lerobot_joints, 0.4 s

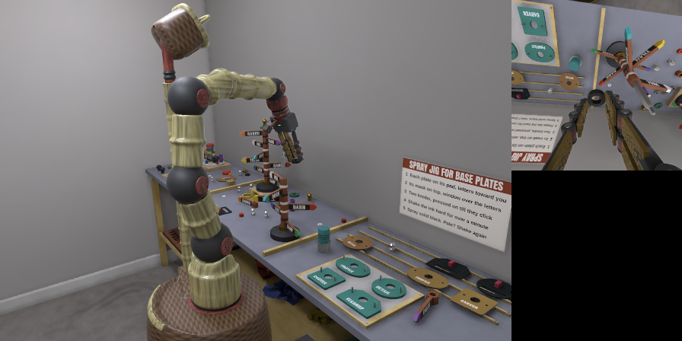R joints -39 -20 18 100 -7 61 18, 418 276 386, 34 14 -93, -40 92 -1, 31. Torso joints 96. Base. Camera -120 -1066 761, 26 92 -28, 96 -28 -5
{"j1.pos": -38.8, "j2.pos": -19.8, "j3.pos": 17.7, "j4.pos": 100.2, "j5.pos": -6.8, "j6.pos": 60.7, "j7.pos": 17.5, "grip.pos": 23, "t1.pos": 96.0, "forward.pos": 0.0, "left.pos": 0.0, "turn_left.pos": 0.0}

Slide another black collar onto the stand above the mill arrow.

{"j1.pos": -45.0, "j2.pos": -12.0, "j3.pos": 15.0, "j4.pos": 90.5, "j5.pos": -2.5, "j6.pos": 64.3, "j7.pos": 6.6, "grip.pos": 19, "t1.pos": 96.0, "forward.pos": 0.0, "left.pos": 0.0, "turn_left.pos": 0.0}
